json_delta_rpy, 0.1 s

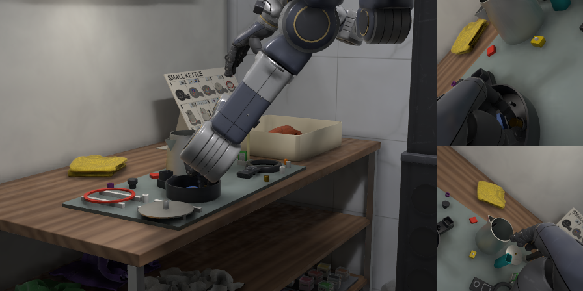R 433 -155 310, 0 0 -100, 100 0 0, 96, tips 15 -12 123, 21 106 124, 4 106 125, -13 107 122, -28 104 102. L 457 6 33, -1 -1 -100, -95 30 0, 2, tips 15 -36 124, 16 -60 125, 7 -45 63, -10 -43 55, -22 -42 51. Base. Camera -445 1311 456, 54 -82 -20, -83 -55 -1

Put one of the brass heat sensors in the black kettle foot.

{"right": {"position": {"x": -0.5, "y": -1.8, "z": 0.4}, "rotation": {"roll": 0.0, "pitch": 0.1, "yaw": 1.0}}, "left": {"grip": 0.00, "thumb": {"thumb_x": 0.0, "thumb_y": 2.7, "thumb_z": 1.8}, "index": {"index_x": 0.0, "index_y": -3.5, "index_z": 2.4}}}
